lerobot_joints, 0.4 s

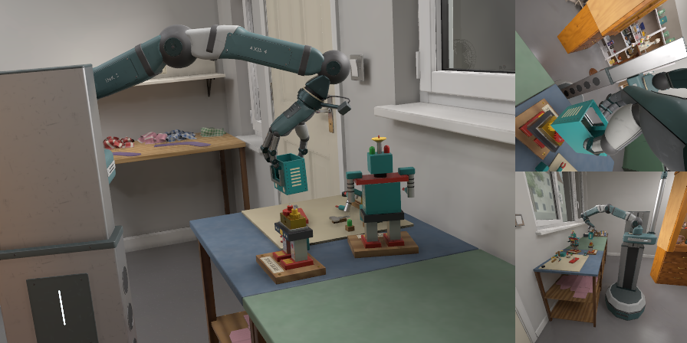R joints 101 60 48 111 149, -44 -534 275, 32 4 -95, -22 97 -3, 48, tips 15 14 124, 24 77 125, 7 77 125. Torso joints 696. Base. Camera -1399 -376 557, 97 -6 -22, -8 -99 -8
{"j1.pos": 101.5, "j2.pos": 60.4, "j3.pos": 47.5, "j4.pos": 111.2, "j5.pos": 149.1, "grip.pos": 50, "thumb_x.pos": 15.3, "thumb_y.pos": 13.7, "thumb_z.pos": 124.3, "index_x.pos": 24.2, "index_y.pos": 76.7, "index_z.pos": 125.4, "middle_x.pos": 6.7, "middle_y.pos": 76.9, "middle_z.pos": 125.1, "t1.pos": 695.6, "forward.pos": 0.0, "left.pos": 0.0, "turn_left.pos": 0.0}

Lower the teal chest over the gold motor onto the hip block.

{"j1.pos": 100.9, "j2.pos": 60.8, "j3.pos": 51.4, "j4.pos": 106.0, "j5.pos": 150.0, "grip.pos": 35, "thumb_x.pos": 15.9, "thumb_y.pos": 30.8, "thumb_z.pos": 122.2, "index_x.pos": 23.6, "index_y.pos": 68.8, "index_z.pos": 124.3, "middle_x.pos": 6.3, "middle_y.pos": 68.3, "middle_z.pos": 123.2, "t1.pos": 695.6, "forward.pos": -0.1, "left.pos": 0.0, "turn_left.pos": 0.0}
